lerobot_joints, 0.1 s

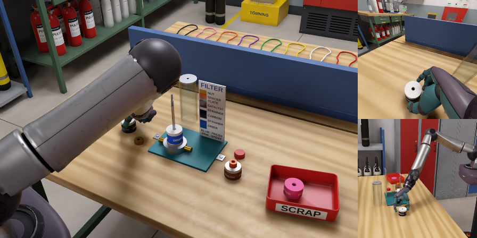R joints 13 71 45 91 38 -7 -53, 585 293 33, -15 48 -86, 96 30 0, 39, tips 15 10 125, 15 84 126, 6 43 74, -10 41 66, -22 39 60. Torso joints 711. Base. Camera -23 -532 762, 58 57 -59, 68 -73 -5
{"j1.pos": 13.0, "j2.pos": 70.8, "j3.pos": 44.8, "j4.pos": 91.1, "j5.pos": 38.3, "j6.pos": -6.8, "j7.pos": -52.7, "grip.pos": 40, "thumb_x.pos": 15.0, "thumb_y.pos": 10.0, "thumb_z.pos": 124.5, "index_x.pos": 15.3, "index_y.pos": 83.8, "index_z.pos": 125.7, "middle_x.pos": 6.1, "middle_y.pos": 43.5, "middle_z.pos": 74.3, "ring_x.pos": -10.1, "ring_y.pos": 40.6, "ring_z.pos": 66.1, "little_x.pos": -21.6, "little_y.pos": 38.7, "little_z.pos": 59.8, "t1.pos": 710.7, "forward.pos": 0.0, "left.pos": 0.0, "turn_left.pos": 0.0}

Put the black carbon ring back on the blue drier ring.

{"j1.pos": 12.9, "j2.pos": 72.6, "j3.pos": 45.6, "j4.pos": 90.7, "j5.pos": 37.2, "j6.pos": -8.2, "j7.pos": -52.9, "grip.pos": 40, "thumb_x.pos": 15.4, "thumb_y.pos": 9.3, "thumb_z.pos": 124.6, "index_x.pos": 15.4, "index_y.pos": 83.8, "index_z.pos": 125.7, "middle_x.pos": 6.1, "middle_y.pos": 43.5, "middle_z.pos": 74.4, "ring_x.pos": -10.2, "ring_y.pos": 40.6, "ring_z.pos": 66.3, "little_x.pos": -21.4, "little_y.pos": 38.7, "little_z.pos": 59.8, "t1.pos": 710.8, "forward.pos": 0.0, "left.pos": 0.0, "turn_left.pos": 0.0}
